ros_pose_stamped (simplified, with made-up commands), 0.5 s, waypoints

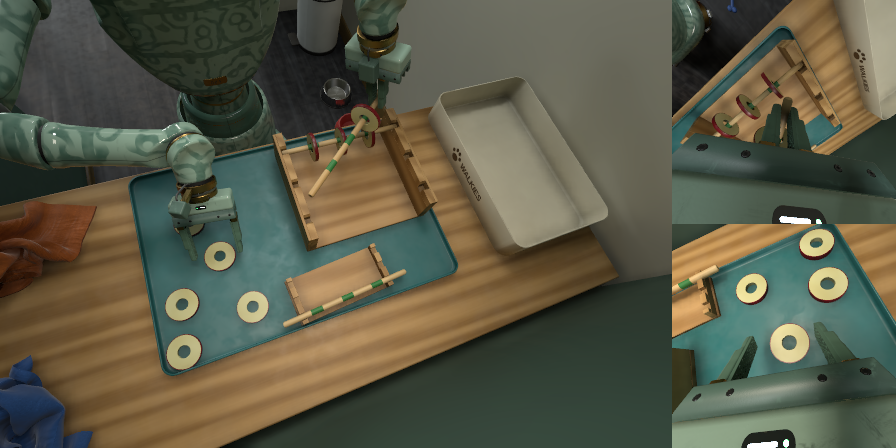R 620 -96 852, 68 -7 -73, -13 -99 -3, 80. L 451 302 989, 20 17 -97, 74 62 26, 10. Base. Camera 843 -2 1527, -28 22 -93, 34 93 12
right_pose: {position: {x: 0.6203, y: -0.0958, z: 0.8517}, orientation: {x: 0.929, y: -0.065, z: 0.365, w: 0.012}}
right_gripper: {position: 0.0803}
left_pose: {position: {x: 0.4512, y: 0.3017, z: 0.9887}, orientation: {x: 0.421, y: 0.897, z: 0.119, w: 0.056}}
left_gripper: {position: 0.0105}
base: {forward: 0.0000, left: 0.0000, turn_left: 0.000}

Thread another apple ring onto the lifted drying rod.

right_pose: {position: {x: 0.6214, y: -0.0981, z: 0.8393}, orientation: {x: 0.921, y: -0.062, z: 0.383, w: 0.028}}
left_pose: {position: {x: 0.4513, y: 0.3017, z: 0.9886}, orientation: {x: 0.421, y: 0.897, z: 0.119, w: 0.057}}
left_gripper: {position: 0.0000}
base: {forward: 0.0000, left: -0.0001, turn_left: 0.000}
